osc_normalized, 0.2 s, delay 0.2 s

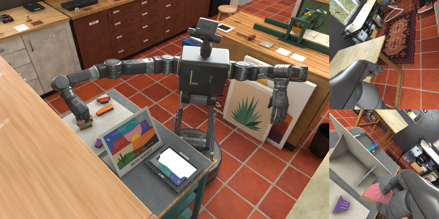R 471 -597 992, 2 0 -100, 46 89 1, 7, tips 15 32 124, 15 61 125, 7 45 63, -10 42 56, -22 42 51. L 330 362 1042, 0 0 -100, -100 0 0, 96, tips 15 12 123, 21 -106 124, 4 -106 125, -13 -107 122, -28 -104 102. Base. Camera 1310 -62 1913, -73 -10 -68, -15 99 1

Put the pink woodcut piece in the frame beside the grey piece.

[0.026, 0.354, 0.051, -0.003, -0.008, 0.363, 1.00, 0.000, 0.000, 0.000, 0.000, 0.000, 0.000, 0.000, 0.000, 0.000, 0.000, 0.000, 0.000, 0.000, 0.000, 0.000, 0.000, 0.000, 0.000, 0.000, 0.000, 0.000, -1.00, 0.000, 0.000, 0.000, 0.000, 0.000, 0.000, 0.000, 0.000, 0.000, 0.000, 0.000, 0.000, 0.000, 0.000, 0.000, 0.000, 0.000, 0.000]
